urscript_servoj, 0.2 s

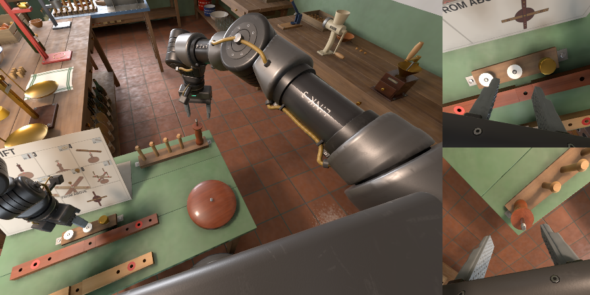R joints 99 -9 -136 41 -61 40 -11, 672 -88 200, 0 0 -100, 37 93 0, 70. L joints 94 56 -126 117 -60 -12 -56, 405 383 96, 0 0 -100, -41 -91 0, 48. Torso joints 815. Base. Camera 123 -22 703, 58 -17 -80, -28 -96 0
servoj([1.7234, -0.1600, -2.3782, 0.7209, -1.0698, 0.7059, -0.1856]) # right
rq_move(94) # right
servoj([1.6486, 0.9691, -2.1935, 2.0481, -1.0483, -0.2046, -0.9825]) # left
rq_move(143) # left
set_torso([0.815])
set_base([0.000, 0.000, 0.0000])

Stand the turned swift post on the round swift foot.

servoj([1.7029, -0.1856, -2.3903, 0.6688, -1.0756, 0.7210, -0.2013]) # right
servoj([1.6506, 0.9637, -2.1926, 2.0540, -1.0530, -0.2062, -0.9711]) # left
set_base([0.000, 0.000, 0.0005])
